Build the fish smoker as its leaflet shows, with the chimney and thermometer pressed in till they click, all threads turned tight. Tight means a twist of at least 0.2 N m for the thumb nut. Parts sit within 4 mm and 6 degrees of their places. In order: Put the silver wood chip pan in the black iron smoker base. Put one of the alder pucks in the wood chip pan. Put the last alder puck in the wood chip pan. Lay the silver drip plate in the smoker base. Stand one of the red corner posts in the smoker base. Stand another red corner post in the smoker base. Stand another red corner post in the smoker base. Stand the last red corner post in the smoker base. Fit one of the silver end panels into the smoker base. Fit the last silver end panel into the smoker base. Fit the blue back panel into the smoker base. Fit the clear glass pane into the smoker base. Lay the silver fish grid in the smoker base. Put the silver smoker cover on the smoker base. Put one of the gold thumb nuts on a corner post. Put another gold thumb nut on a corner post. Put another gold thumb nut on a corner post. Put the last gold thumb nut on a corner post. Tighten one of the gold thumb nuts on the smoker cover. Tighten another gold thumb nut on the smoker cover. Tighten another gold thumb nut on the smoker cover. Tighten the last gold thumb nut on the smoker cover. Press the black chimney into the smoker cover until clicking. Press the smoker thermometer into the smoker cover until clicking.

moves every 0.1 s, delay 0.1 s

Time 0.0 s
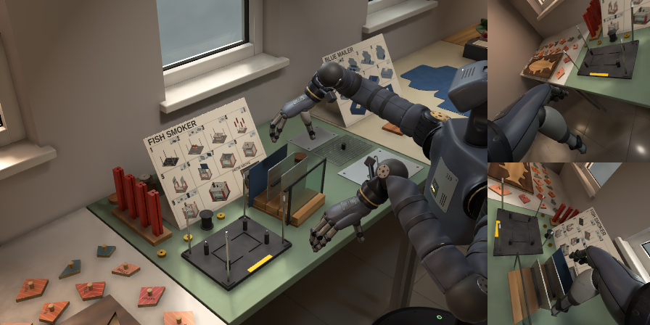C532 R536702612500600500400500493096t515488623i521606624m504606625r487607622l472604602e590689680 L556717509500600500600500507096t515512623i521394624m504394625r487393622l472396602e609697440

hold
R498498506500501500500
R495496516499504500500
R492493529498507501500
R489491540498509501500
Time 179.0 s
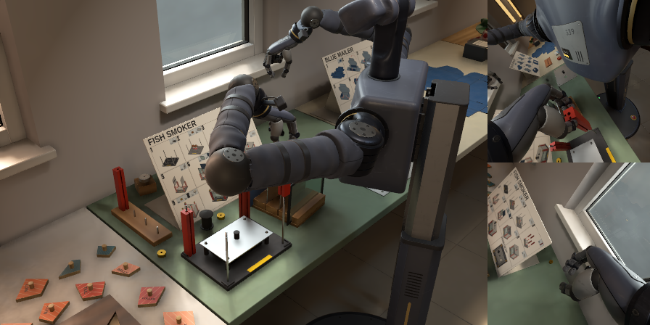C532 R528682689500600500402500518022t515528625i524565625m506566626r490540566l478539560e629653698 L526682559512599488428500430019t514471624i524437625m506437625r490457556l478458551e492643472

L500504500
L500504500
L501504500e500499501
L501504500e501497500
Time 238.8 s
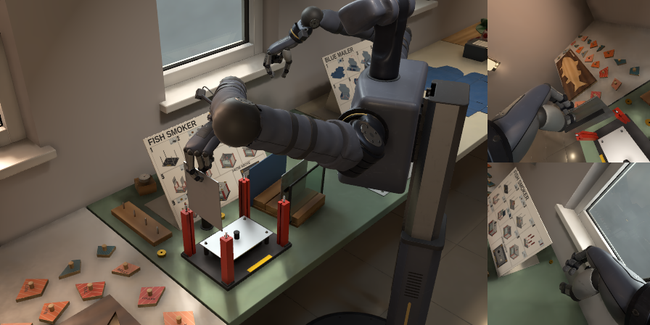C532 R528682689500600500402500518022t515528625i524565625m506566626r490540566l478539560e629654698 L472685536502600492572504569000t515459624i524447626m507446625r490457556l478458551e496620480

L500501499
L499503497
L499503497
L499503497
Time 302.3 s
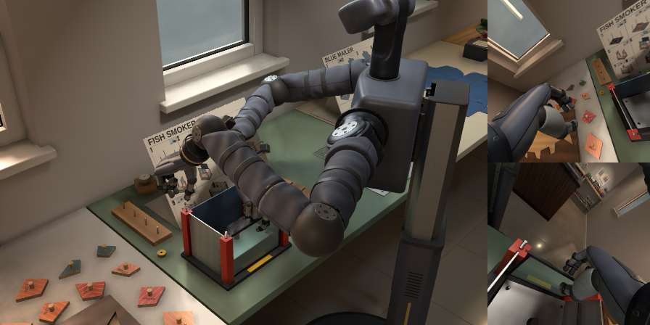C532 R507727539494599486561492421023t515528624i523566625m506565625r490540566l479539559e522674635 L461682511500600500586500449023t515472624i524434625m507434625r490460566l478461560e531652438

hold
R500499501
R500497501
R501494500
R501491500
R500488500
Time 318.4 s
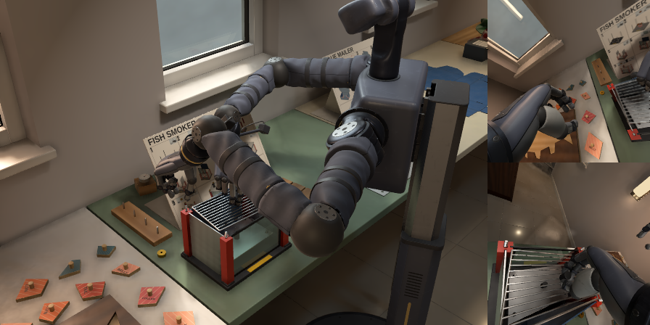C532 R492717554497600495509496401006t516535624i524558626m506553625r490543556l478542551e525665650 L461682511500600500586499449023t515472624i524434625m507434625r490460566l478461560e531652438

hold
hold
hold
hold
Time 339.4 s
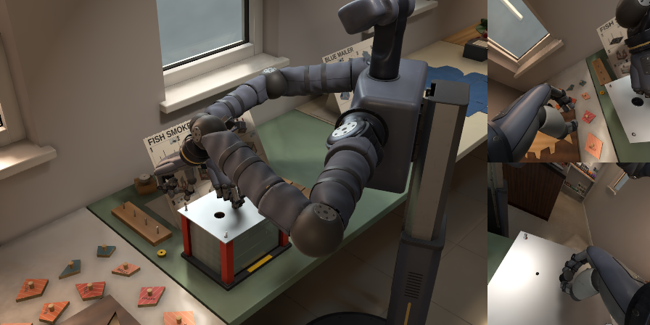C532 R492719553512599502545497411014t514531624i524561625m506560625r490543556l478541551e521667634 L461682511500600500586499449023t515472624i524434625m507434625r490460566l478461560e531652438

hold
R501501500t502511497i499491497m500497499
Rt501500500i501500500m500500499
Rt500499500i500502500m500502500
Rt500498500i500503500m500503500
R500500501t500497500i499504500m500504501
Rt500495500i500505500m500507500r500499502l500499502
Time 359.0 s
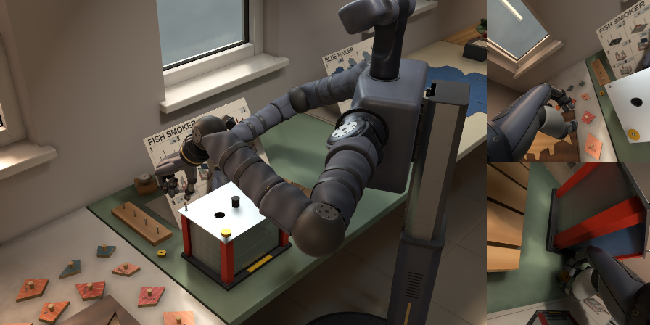C532 R480761594470595492526500404018t515531624i524565625m506563625r490540564l479539558e546696666 L461682511500600501586500449023t515472624i524434625m507434625r490460566l478461560e531652438

Rt501511497r500500497l501501498
Rr500500497l500500498
Rr500500497l500500498
hold
R500496501i499494498r500501497l500501498
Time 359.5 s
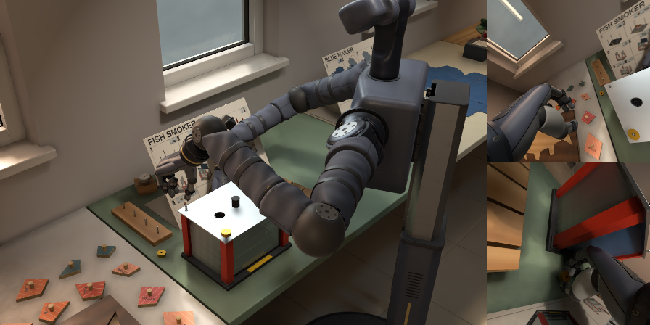C532 R480761594470595492526500404018t515530624i524564625m506563625r490540560l479540555e546696666 L461682511500600501586500449023t515472624i524434625m507434625r490460566l478461560e531652438

R500486501
R499477503t501509498m500495499l500501498
R498473507t501507498i499496499m500496499r499501498l500501498e497484509
R497468514
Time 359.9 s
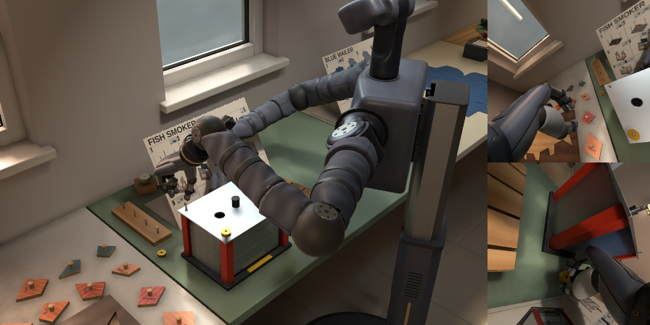C532 R480755594470595492527500404018t515530624i524564625m506563625r490541558l479541553e545693668 L461682511500600501586500449023t515472624i524434625m507434625r490460566l478461560e531652438

R496462520500499500500t501508498r499501499l500501499
R497458523499498501500r500502499
R500454521499497501500
R504455513500497500500e503477514
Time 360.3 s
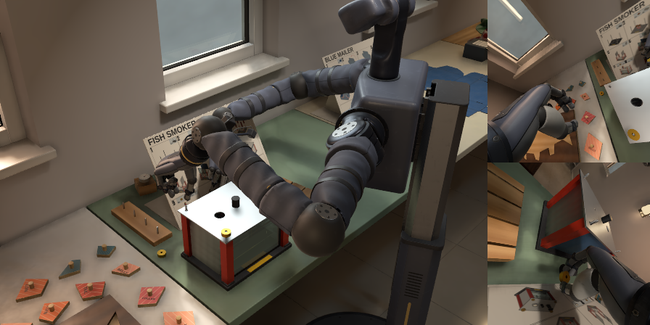C532 R478740602469595491528500404019t515530624i523564625m506563625r490542556l478542551e546685674 L461682511500600501586500449023t515472624i524434625m507434625r490460566l478461560e531652438

R509459502500496500500t501510498i499495499m500495498e501479510
R515462489500494500500t501509498m500496498e498483505
R522463476500492499500t501508498i500496499e494485500
R527466467499490499500e491486496
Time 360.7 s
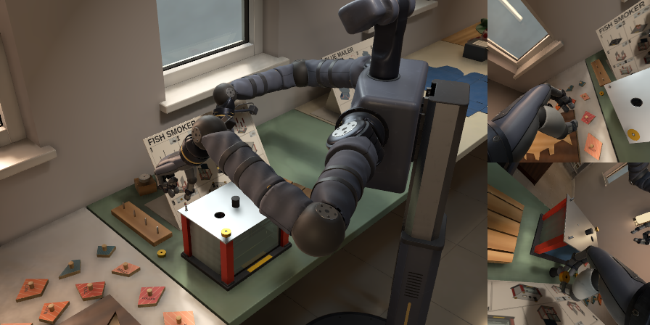C532 R482721603469594489534500406019t515530624i523564625m506563625r490543556l478542551e547677679 L461682511500600501586500449023t515472624i524434625m507434625r490460566l478461560e531652438

R530471461500490499500
R534476458500490499500
R538480456500489499500
R540484455500488499500e483493483
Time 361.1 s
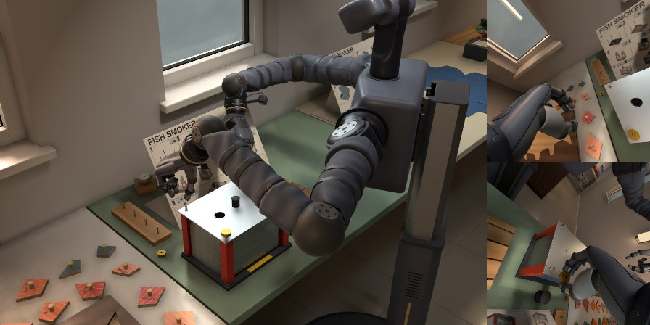C532 R495708587472595484548499412019t515530624i524564625m506563625r490543556l478542551e542672675 L461682511500600501586500449023t515472624i524434625m507434625r490460566l478461560e531651438

R543489456501488499500e482492481
R543495460501489500500e484496481
R541501466500490500500e487501482
R535509474500491499500e490505484
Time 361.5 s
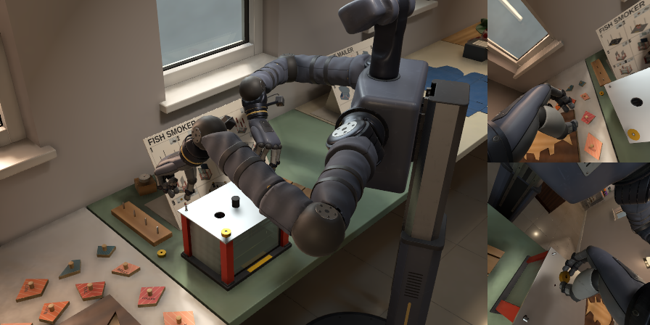C532 R514703568475595481562500422019t515530624i524564625m506563625r490543556l478542551e535669667 L461682511500600500586500449023t515472624i524434625m507434625r490460566l478461560e531652438

R526516482500494500500
R516518489500496500500
R508517495
R503512499
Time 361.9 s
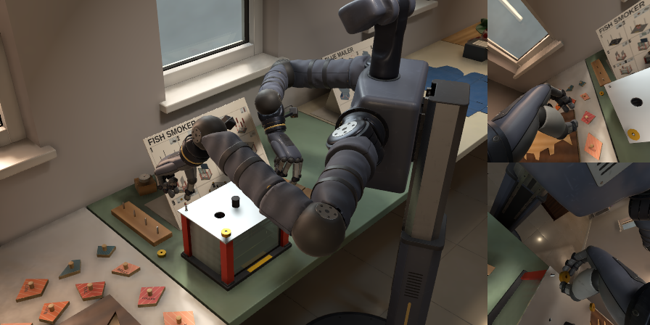C532 R526709559478595479570501428019t515530624i524564625m506563625r490543556l478542551e531672661 L461682511500600501586500449023t515472624i524434625m507434625r490460566l478461560e531651438

hold
hold
hold
hold
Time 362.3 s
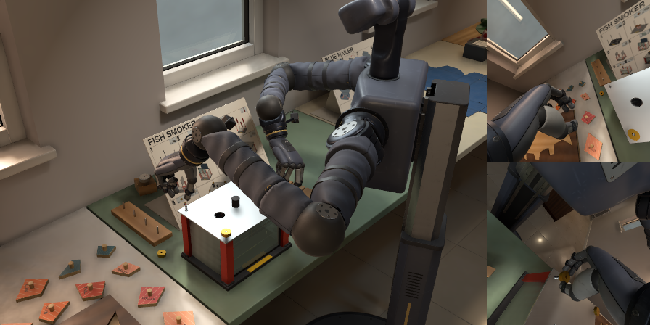C532 R526712559478595479570500429019t515530624i524564625m506563625r490543556l478542551e532674661 L461682511500600501586500449023t515472624i524434625m507434625r490460566l478461560e531651438

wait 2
R500500500
hold
R500500500
hold
R500501500
R500502499
R500503499
R500504499
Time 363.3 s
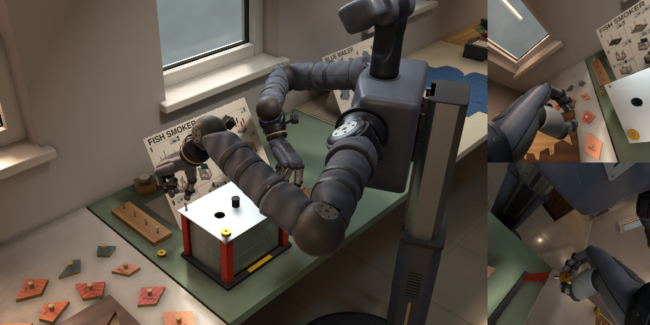C532 R526713559478595479570500428019t515530624i524564625m506563625r490543556l478542551e532674661 L461682511500600501586500449023t515472624i524434625m507434625r490460566l478461560e531651438

R500505499
R500505500
R500504500
R500504500
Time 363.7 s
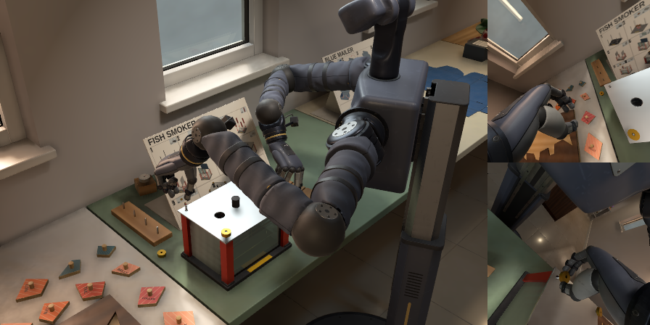C532 R526715558478595479570500428019t515530624i524564625m506563625r490543556l478542551e532675660 L461682511500600501586500449023t515472624i524434625m507434625r490460566l478461560e531651438

R501505500
R501505500
R500505500
R500505500
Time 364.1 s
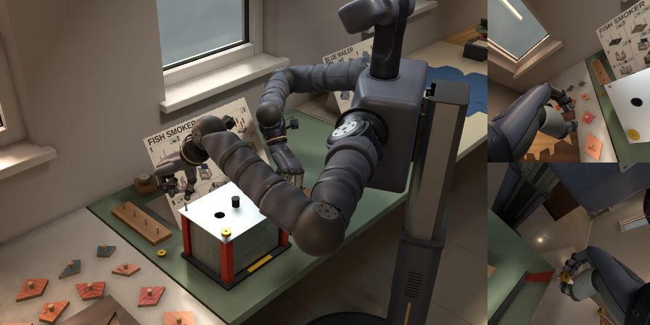C532 R526717558478595479570500429019t515529624i524564625m506563625r490543556l478542551e532676660 L461682511500600501586500449023t515472624i524434625m507434625r490460566l478461560e531651438

R500503500
hold
Rt501511497i499495499
Rt501512497m500496499
Rt501513497i499494499
Rt501506498i499497499m500498499
Rt500499500i500500499m500500499
Rt500498500i500502500m500502500
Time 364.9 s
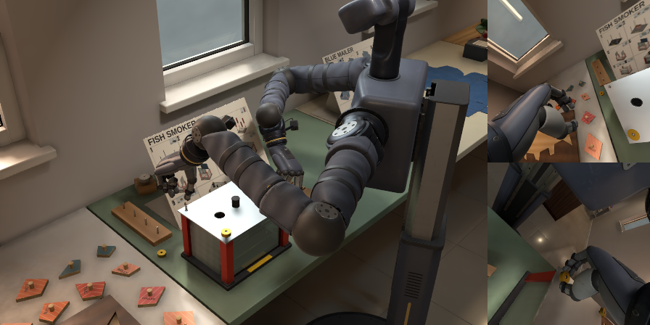C532 R526718559478595479570500428019t515529624i524564625m506562625r490543556l478542551e533677661 L461682511500600501586500449023t515472624i524434625m507434625r490460566l478461560e531651438

Rt500497500i500503500m500503500
Rt500497500i500504500m500504500
Rt500496500i500504500m500506500r500499502l500499501
Ri500503500r500496503l500500503
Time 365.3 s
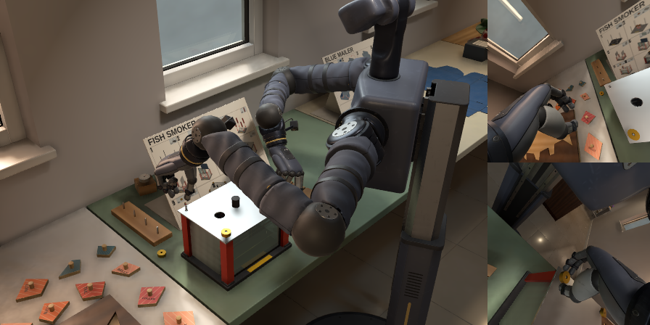C532 R526718558478595479570500428026t515526624i524568625m506566624r490543556l478542551e533677660 L461682511500600501586500449023t515472624i524434625m507434625r490460566l478461560e532651438

Ri500502500r500499505l500499503
Rr500499504l501498506
Rr500500507
Rr500499505l500500503
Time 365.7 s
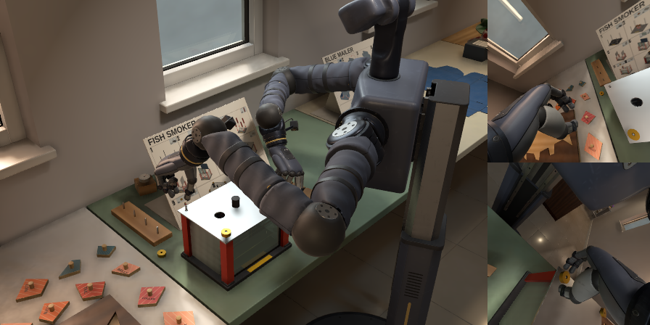C532 R526718558478595479570500428032t515523624i524570625m506570625r490541561l478540556e533677660 L461682511500600501586500449023t515472624i524434625m507434625r490460566l478461560e532651438

Rr500500504l500500502
R500499500
R500498500r500500501
R500495500
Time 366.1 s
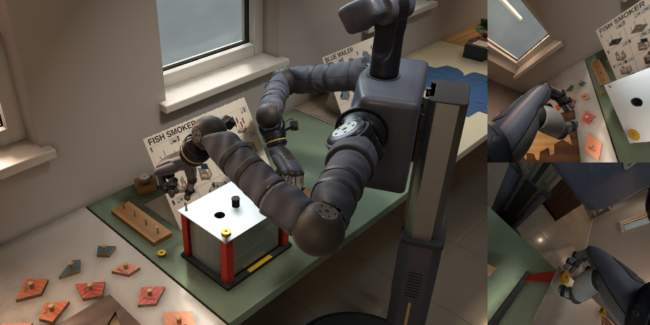C532 R526718558478595479570500428032t515523624i524570625m506570625r490540566l478540559e532677660 L461682511500600501586500449023t515472624i524434625m507434625r490460566l478461560e531651438

R501492500l501499501
R501489500
R500487501
R500490501
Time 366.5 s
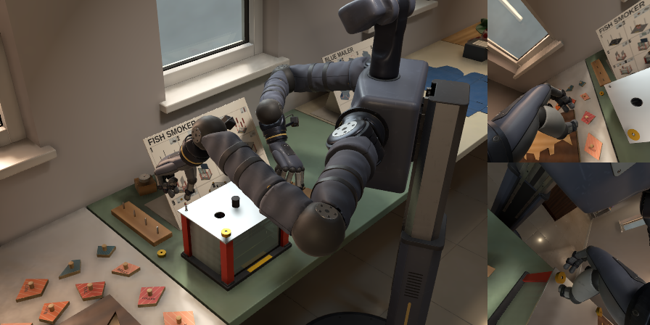C532 R526714558478595479570500428032t515523624i524570625m506570625r490540566l479539560e532675660 L461682511500600501586500449023t515472624i524434625m507434625r490460566l478461560e531651438

R500495500
hold
hold
hold
R501491502t500497500i500503500m500503500
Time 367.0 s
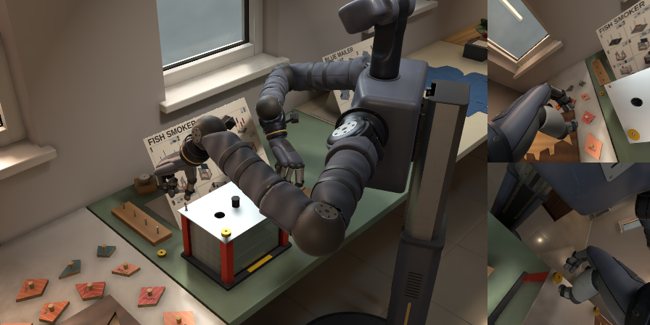C532 R526712558478595479570500428032t515523624i524570625m506570625r490540566l479539560e532674660 L461682511500600501586500449023t515472624i524434625m507434625r490460566l478461560e531651438

R501483506500501500500
R501483514500503500500e506489515
R502489525500506499500e514491524
R503496538501509499500e525495536
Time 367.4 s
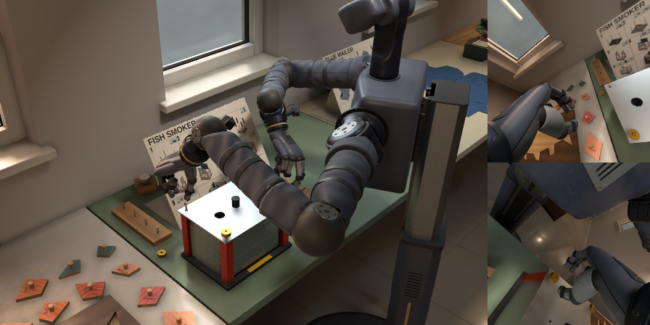C532 R526707561477595479568500427037t515521624i524573625m506573625r490540566l479539560e533671663 L461682511500600501586500449023t515472624i524434625m507434625r490460566l478461560e531652438

R503504549501512499500e536499542
R504511556501513498500e547504546
R504515559501514498500e555504545
R504517559501514498500e560503540
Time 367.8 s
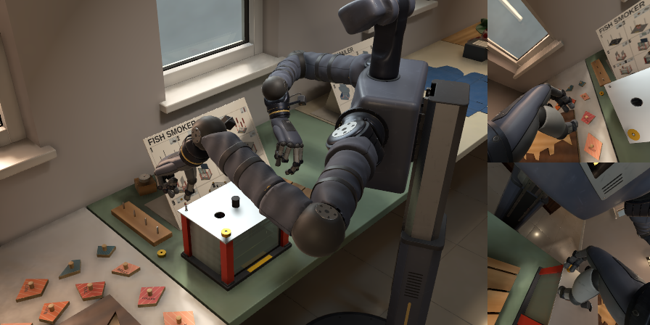C532 R527708581476596484555500417038t515520624i524573625m506573625r490540566l479539560e548670681 L461682511501600501586500449023t515472624i524434625m507434625r490460566l478461560e531652438

R504519559501514498500e562500533
R503520559502514498500
R503520559502514497500
R503518559501514497500
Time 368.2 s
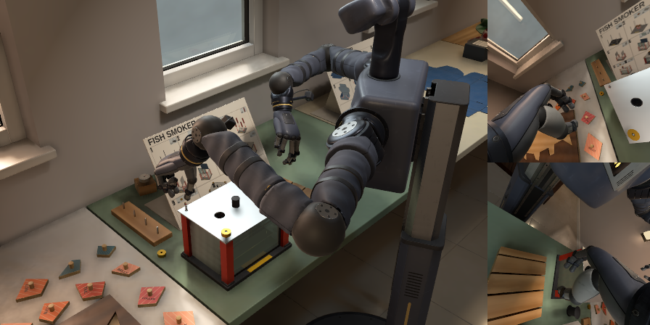C532 R529716608476597491536500407038t515520624i524573625m506573625r490540566l479539560e575671697 L461682511500600501586500449023t515472624i524434625m507434625r490460566l478461560e532651438

R503517560501514498500
R502516561501515498500
R501515561501515498500
R500513561501515498500
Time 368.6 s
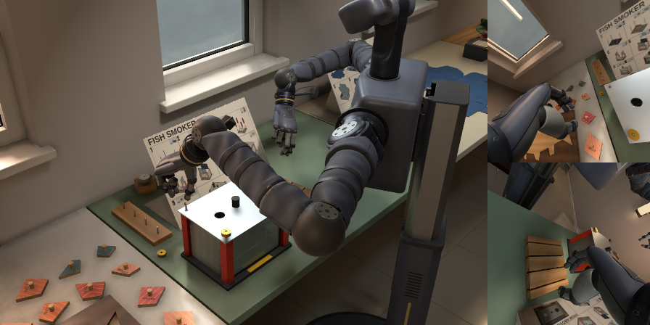C532 R530723634478598496515500401038t515520624i524573625m506573625r490540566l479539560e599668702 L461682511500600501586500449023t515472624i524434625m507434625r490460566l478461560e532651438

R498512561501516498500
R495512561502517498500
R491512560501518498500
R485513556501519499500
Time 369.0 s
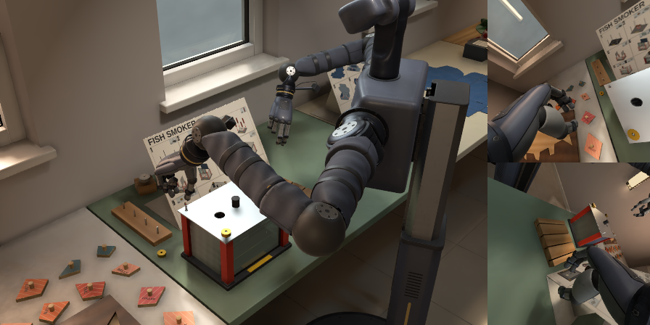C532 R529729661481598502491501400038t515520624i524573625m506573625r490540566l479539560e612664701 L461682511500600501586500449023t515472624i524434625m507434625r490460566l478461560e532651438

R479514551501521499500e493500501
R470517545500523499500
R461520540500525500500
R454524532500526500500
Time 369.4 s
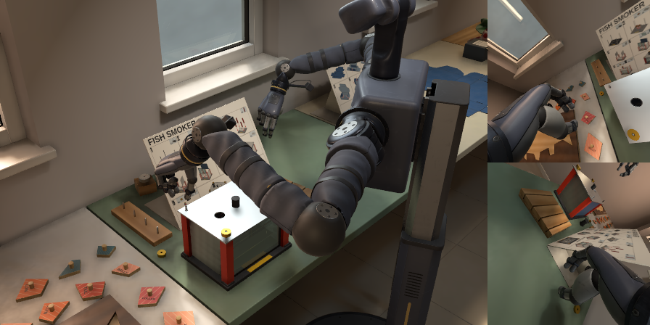C532 R520735685485599508460501408038t515520624i524573625m506573625r490540566l479539560e609665702 L461682511500600501586500449023t515472624i524434625m507434625r490460566l478461560e532651438

R450524525500526500500
R450524518501524501500
R453522513501522502500e464514494
R460518509501519502500e467509494
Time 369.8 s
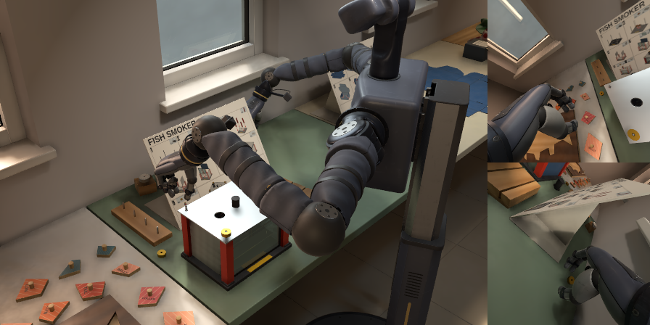C532 R500746697489599512429501430038t515520624i524573625m506573625r490540566l479539560e594673700 L461682511500600500586500449023t515472624i524434625m507434625r490460566l478461560e532651438

R467514506501515501500
R476511503500510501500
R483507502500507501500
R491503500
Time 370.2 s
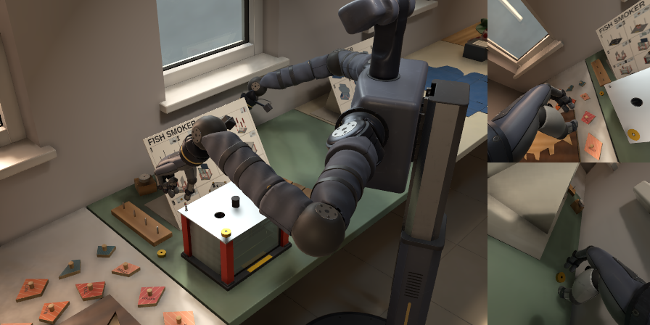C532 R486753701491599514415500448038t515520624i524573625m506573625r490540566l479539560e582677697 L461682511500600500586500449023t515472624i524434625m507434625r490460566l478461560e531652438

R497500499
hold
hold
hold
R499508501t500503500i500497500m500497500
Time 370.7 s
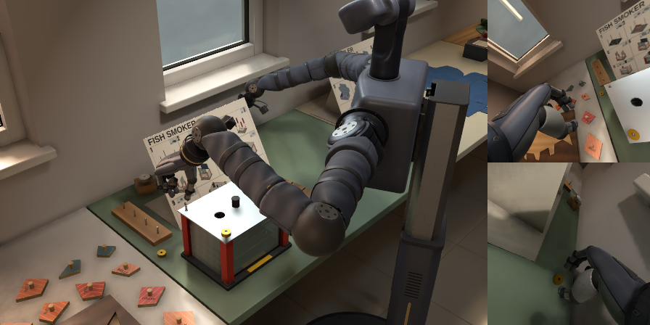C532 R484753701491599515413500450038t515520624i524573625m506573625r490540566l479539560e580677697 L461682511500600501586500449023t515472624i524434625m507434625r490460566l478461560e531652438

R499516501501501500500t500505499i499499500m500499500r500500499l500500499
R499518501t500503500i500498500m500498500r500500499l500501500
R500516500t500503500i500499500
R500509500t500507499i500497500m500497500r500500498l500501498
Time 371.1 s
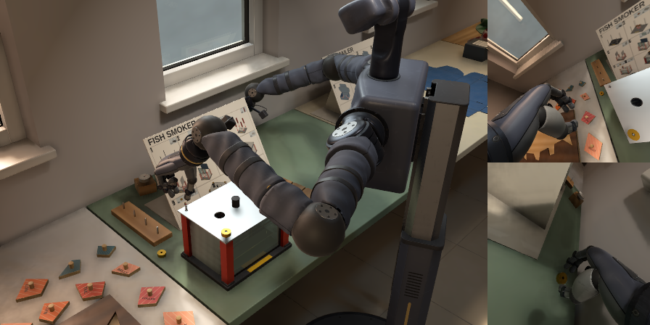C532 R483759701492598516413500451032t515524624i524571625m506571625r490540566l479539559e579680695 L461682511500600501586500449023t515472624i524434625m507434625r490460566l478461560e531652438

Rt500501500i499500500m500500501r500500501l500499500
Rt500497501i500500501r500500501l500499500
hold
Rt500502500i500497500m500495500
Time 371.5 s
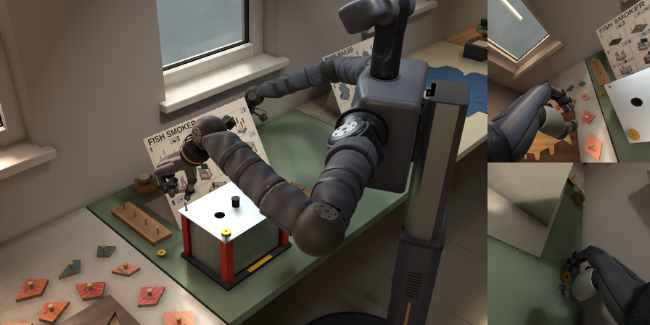C532 R483761701491598516413500451029t515526624i523570625m506570625r490540566l479539559e578681695 L461682511500600501586500449023t515472624i524434625m507434625r490460566l478461560e531652438

Rt500506500i500494500
Rm500494500
Rt500505500i500495500m500494500
Rt500500499i500494500m500494500
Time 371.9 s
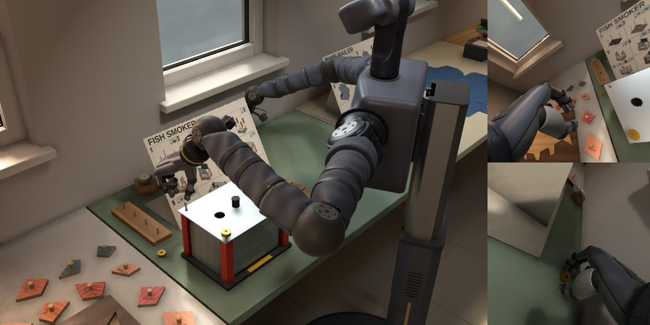C532 R483761701491598516413500451022t515528625i524566626m506565626r490540566l479539559e578681695 L461682511500600501586500449023t515472624i524434625m507434625r490460566l478461560e531652438

Rt500501499i500498499m500499499
Rt500507498i500497499m500498498r500500499
Rt501514497i499496498m500497498r500500497l501501498
Rt501515496i499494498m500495498
